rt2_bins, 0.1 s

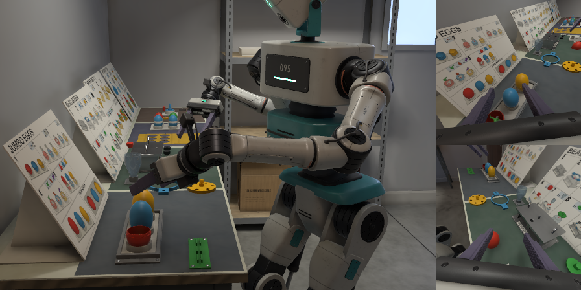R 227 -438 901, 67 42 -62, 54 -84 1, 80. L 631 121 939, 20 -83 -53, -97 -23 0, 72. Base. Camera 1081 1181 1325, -50 -83 -24, -86 51 1

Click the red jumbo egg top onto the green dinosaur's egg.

0 115 130 121 127 129 135 96 128 128 128 128 128 128 112 128 128 128
